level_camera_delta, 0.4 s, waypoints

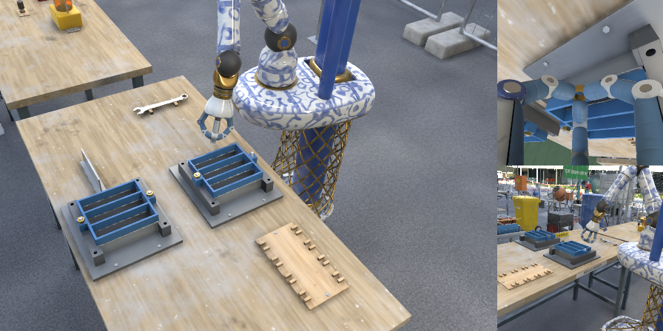R -60 940 1128, -16 95 -25, 86 1 -52, 12, tips 0 -14 132, 12 6 132, -12 7 132. Base. Camera 1031, 4 68 73, 100 -5 0

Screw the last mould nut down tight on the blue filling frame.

R546481462513430512489t500511492i483491486m517491486 B500500500
